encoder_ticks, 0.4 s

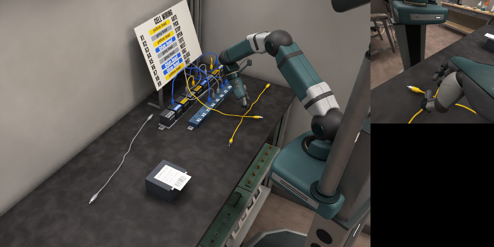R joints 11 53 77 91 -129, 492 -119 77, -31 -41 -86, -65 75 -13, 17, tips 17 25 107, 17 69 108, 6 43 74. Torso joints 659. Base. Camera -303 957 1027, 59 -51 -63, -66 -76 0
2171,2648,2921,3084,575,17,17,25,107,17,69,108,6,43,74,659,0,0,2048

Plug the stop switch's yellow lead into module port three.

2179,2698,2915,3090,469,17,17,24,107,17,69,108,6,43,74,659,0,0,2048
